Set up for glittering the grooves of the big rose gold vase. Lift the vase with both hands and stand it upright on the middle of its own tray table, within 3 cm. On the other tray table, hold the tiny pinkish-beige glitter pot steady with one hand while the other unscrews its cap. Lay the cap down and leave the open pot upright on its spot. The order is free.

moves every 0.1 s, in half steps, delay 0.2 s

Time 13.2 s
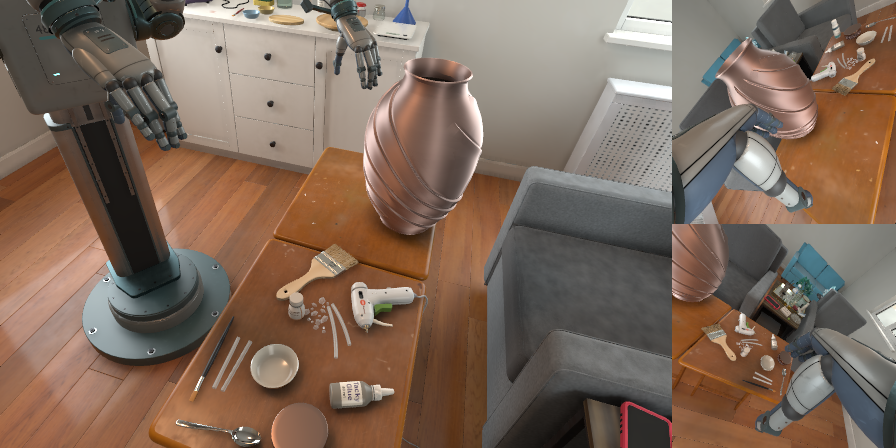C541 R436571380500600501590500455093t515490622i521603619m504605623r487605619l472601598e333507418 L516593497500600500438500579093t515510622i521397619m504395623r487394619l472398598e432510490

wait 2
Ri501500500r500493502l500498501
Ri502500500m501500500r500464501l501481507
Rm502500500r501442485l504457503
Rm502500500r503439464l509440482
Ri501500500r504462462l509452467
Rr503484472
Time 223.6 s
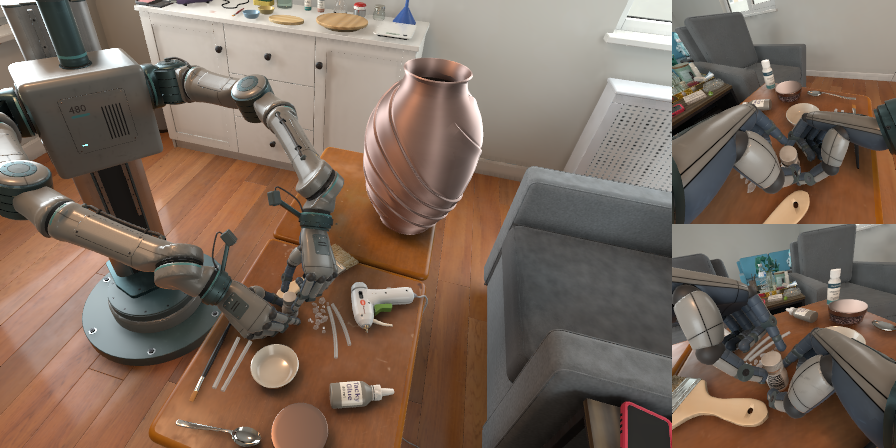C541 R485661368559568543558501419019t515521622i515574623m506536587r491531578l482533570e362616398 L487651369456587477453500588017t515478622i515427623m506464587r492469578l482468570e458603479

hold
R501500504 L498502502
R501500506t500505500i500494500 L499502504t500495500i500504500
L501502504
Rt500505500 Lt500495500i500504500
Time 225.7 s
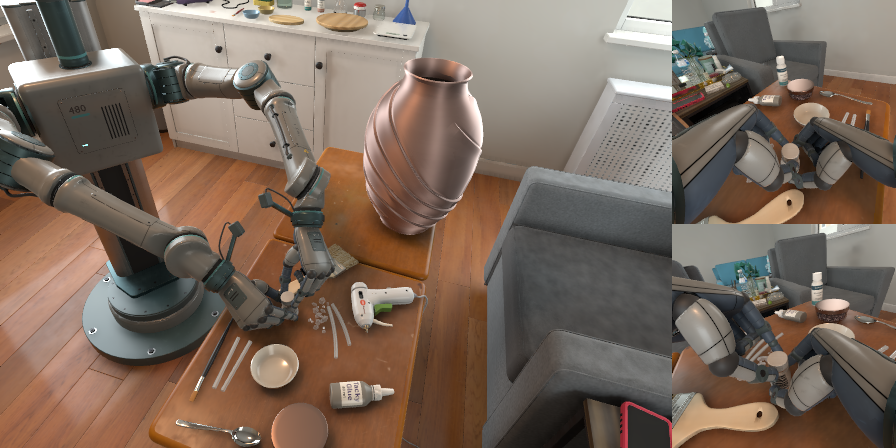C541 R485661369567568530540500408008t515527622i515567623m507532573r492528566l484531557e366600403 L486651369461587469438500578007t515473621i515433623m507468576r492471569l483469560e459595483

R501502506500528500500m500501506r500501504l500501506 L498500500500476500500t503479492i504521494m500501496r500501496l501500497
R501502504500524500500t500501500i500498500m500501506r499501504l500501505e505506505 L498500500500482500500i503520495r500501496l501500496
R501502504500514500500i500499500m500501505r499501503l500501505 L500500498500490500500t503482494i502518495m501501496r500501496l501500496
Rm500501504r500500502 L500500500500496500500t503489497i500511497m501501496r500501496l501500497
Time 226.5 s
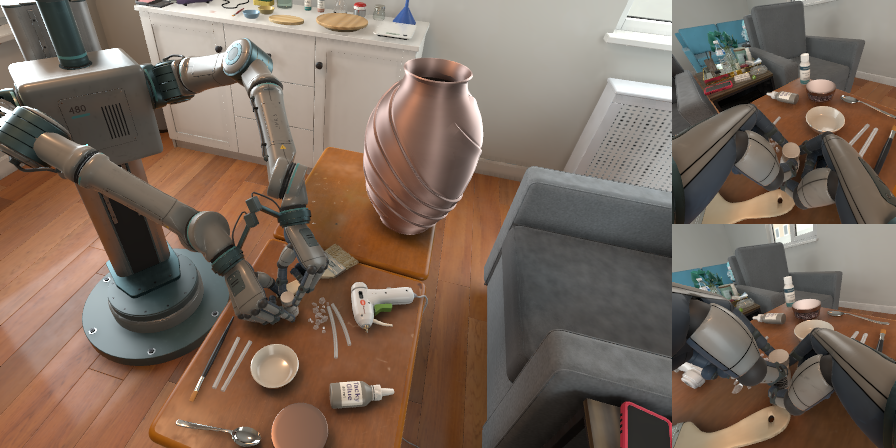C541 R485661369572568510514500401011t515525622i515568623m507534582r492530574l482532566e370595409 L486651369469586460421500562003t515470621i515436622m507468573r492472566l483469558e454584482

Rt500501500i500499500l500500501 Lt500497499i500503499m500500502r500500501
Rt500499500i500501500m500500499l500500499 Lt499500500i500500499m500501499r500500499l500500498
Rt500497500i500503500 Lt500503500i500498500
Rt500495500i500505500 Lt500505500i500496500r500500499
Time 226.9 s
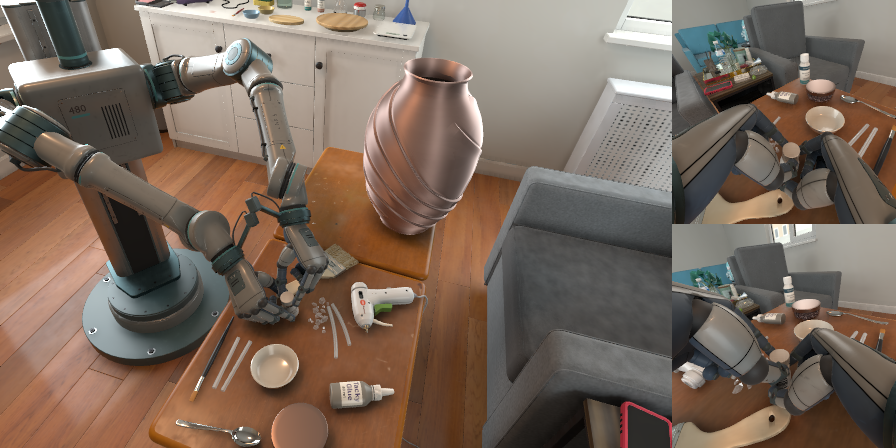C541 R485661369572568510513500401011t515525622i515568623m507535584r492530576l482531567e370595409 L486651369469586461421500562005t515471621i515435622m507467574r492471566l482469559e454584482

Ri500505500m500499500l500500501 Lt500504500
Rt500498500i500503500m500500502r500500501l500501502 Lt500504500m500499503r500500503l500500502
Rm499501503r500501502 Lt500502500i500498500r500499505l500500508
Rt500501500l500501502 Li499497500m499498510r500499508l500499507
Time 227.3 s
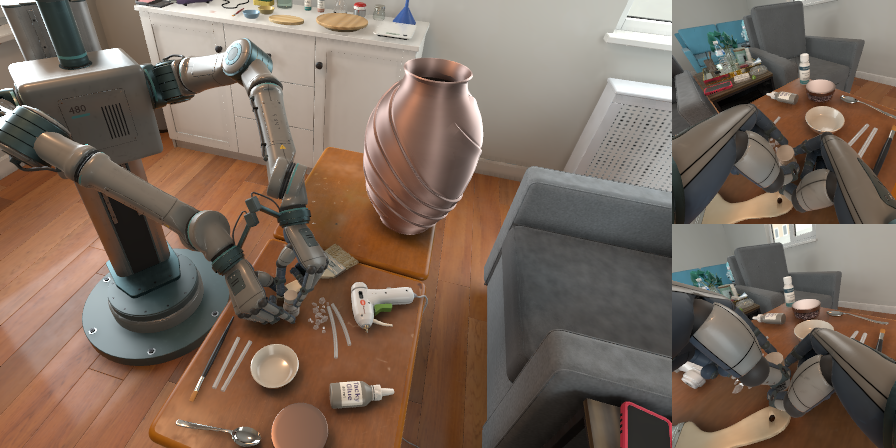C541 R485661369572568510513500401018t515521622i515573623m507535583r491530575l482531567e370595409 L486651369469586461421500562010t515475622i515432622m507468572r492471565l482469557e454584482

Rm500501502 Lm499498507r499498508l500499506
Rr500500501l501500502 Li500498501r499499506
Lm500499503r499499504l500499506
Ri500499500 Lm500499503
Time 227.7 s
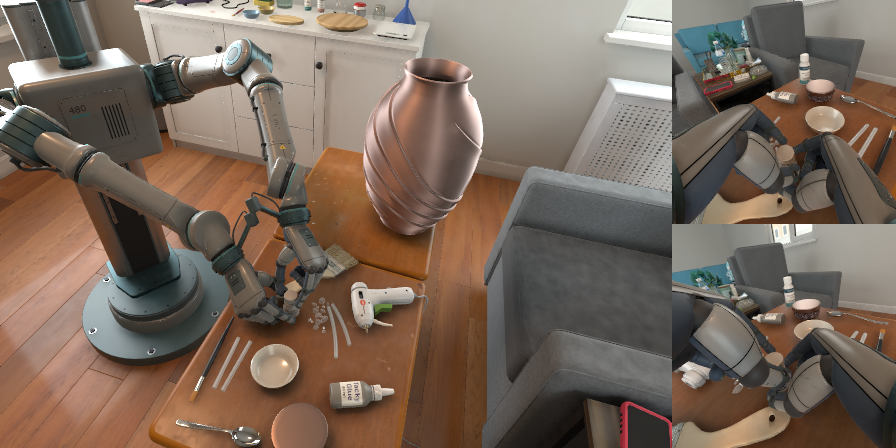C541 R485661369572568510513500401019t515521622i515574623m506536586r491531577l482532569e370595409 L486651369469586461421500562015t515477622i515428622m507466580r492470573l482469564e454584482

R500500498500494500500 L500500498500504500500m500499503l500499504
R502500498500486500500 L502500498500510500500m500499503
R501500496500480500500 L504500499500518500500m500499503
R501500494500474500500 L504500499500524500500
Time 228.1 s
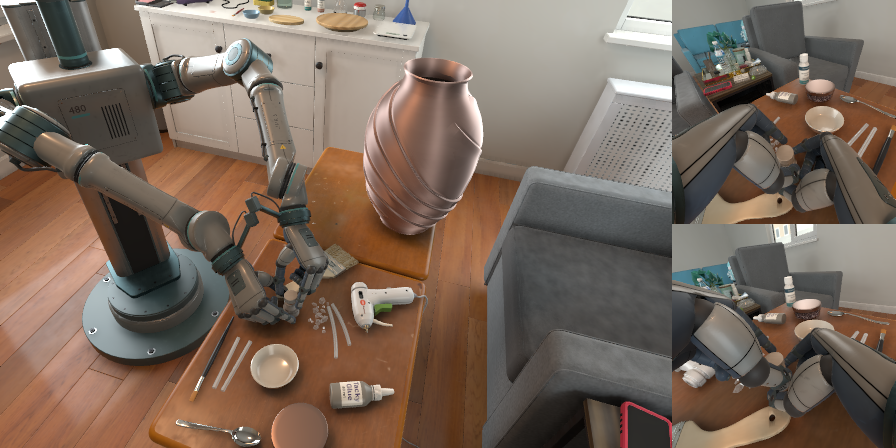C541 R485661369572568510514500401018t515522622i515574623m507536586r492531578l482532570e370595409 L486651369469586461422500562016t515477622i515427623m506465583r491469578l482468569e455585482

R499500494500470500500 L504498499500524500500
R501500494500470500500 L504498497500524500500l500500501
R501500494500472500500 L502500498500524500500
R500502492498472500500 L502500498500524500500
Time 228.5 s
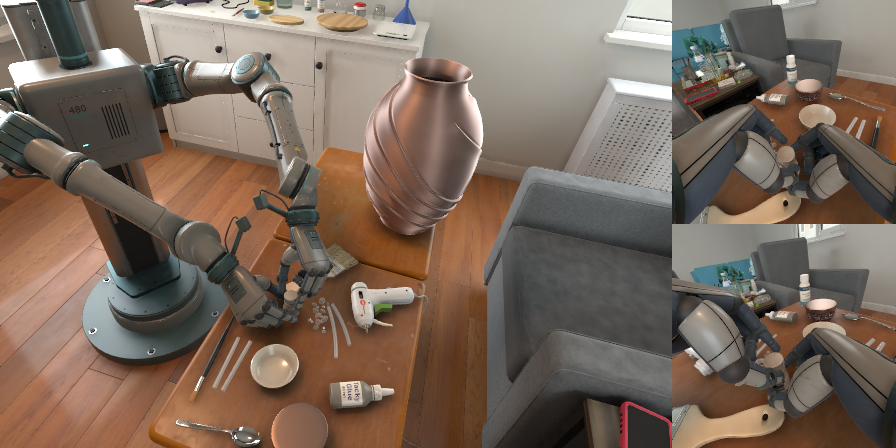C541 R485661369569568524533500406018t515522622i515573623m507536586r492531578l482532570e367597405 L487651369463587467433500574017t515477622i515427623m506464586r491469578l482468569e458593484

R499502494498472500500 L502500498500524500500
R499502496500476500500 L502500498500520500500
R500502498500482500500 L502500498500514500500
hold
